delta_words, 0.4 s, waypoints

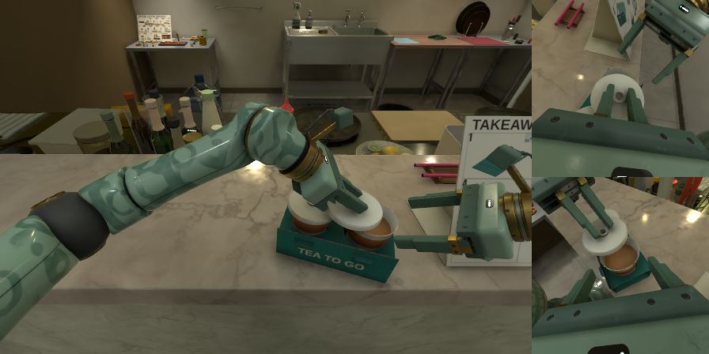R 245 328 277, -65 61 46, 57 -1 82, 93. L 158 310 310, 77 64 1, 0 1 -100, 23. Base. Head 0 40. Camera 469, 0 64 77, 100 0 0

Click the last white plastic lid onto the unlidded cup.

R right 1 L right 37 down 11 near 2 tipaway 0 close 3 B500500500
